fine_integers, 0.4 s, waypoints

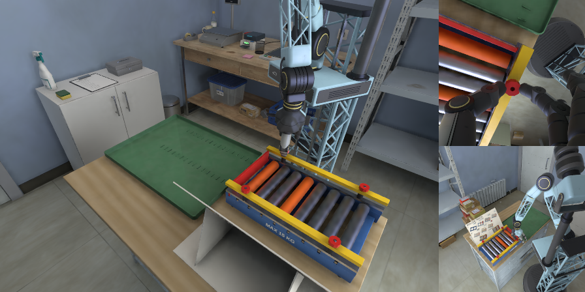R 345 321 137, -5 -3 -100, -69 -72 6, 21, tips 0 -22 175, 30 95 176, 0 22 177, -30 95 176. Base. Camera 860 931 715, -30 -74 -60, -93 38 0
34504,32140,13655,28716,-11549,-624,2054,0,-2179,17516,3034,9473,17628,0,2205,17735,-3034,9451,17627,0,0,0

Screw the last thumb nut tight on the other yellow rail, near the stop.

34522,32092,13305,25933,-17039,-763,599,0,-574,16914,3034,9450,17637,0,-485,16536,-3034,9424,17640,-9,18,-2
